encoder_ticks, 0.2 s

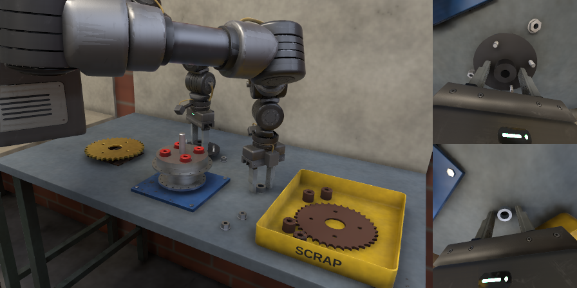R joints 85 10 -114 70 -65 4 63, 585 -135 14, 0 0 -100, 100 -4 0, 45. L joints 95 13 -126 85 -55 8 -20, 561 159 42, 0 0 -100, 4 100 0, 61. Torso joints 751. Base. Camera 0 -787 471, 52 78 -36, 84 -54 3
3021,2167,756,2843,1304,2094,2770,45,3133,2200,611,3012,1418,2141,1818,61,751,0,0,2048

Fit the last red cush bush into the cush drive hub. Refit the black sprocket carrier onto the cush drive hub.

3021,2167,757,2844,1303,2094,2773,5,3133,2200,611,3011,1418,2142,1818,21,751,0,0,2048
